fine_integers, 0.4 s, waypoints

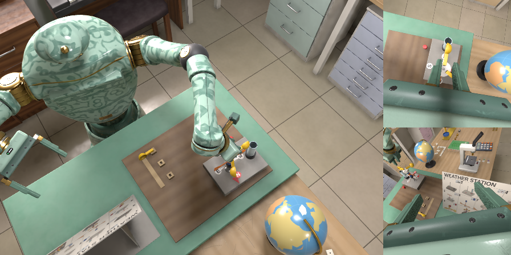R 567 -115 437, 57 58 -57, 71 -70 0, 110. L 606 408 269, -12 51 -85, 97 24 0, 22. Camera 952 169 1201, -44 13 -89, 35 94 -4
56718,-11501,43727,-23148,-9685,-12022,11000,60647,40795,26871,-16486,-21005,-4724,2189

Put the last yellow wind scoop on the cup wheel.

57253,-8140,43735,-22644,-10360,-11761,11000,57733,44360,26907,-15738,-21469,-4518,2189
